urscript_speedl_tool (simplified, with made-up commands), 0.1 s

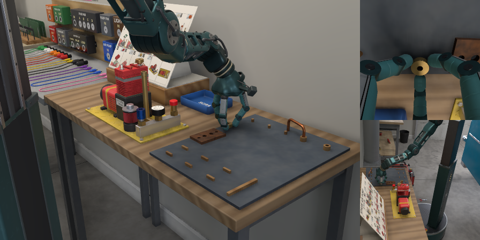R 127 451 1079, 0 100 0, -99 0 -13, 27, tips 0 -21 153, 19 11 153, -20 11 153. Base. Camera 468, -1 38 93, 100 3 0

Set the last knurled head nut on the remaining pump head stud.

speedl(in_tool([0.000, 0.000, 0.000, 0.00, 0.00, 0.00]), a=5)
rq_move(242)
set_thumb([0.000, 0.019, 0.000])
set_index([-0.015, -0.009, 0.001])
set_middle([0.014, -0.008, 0.001])
set_base([0.000, 0.000, 0.00])
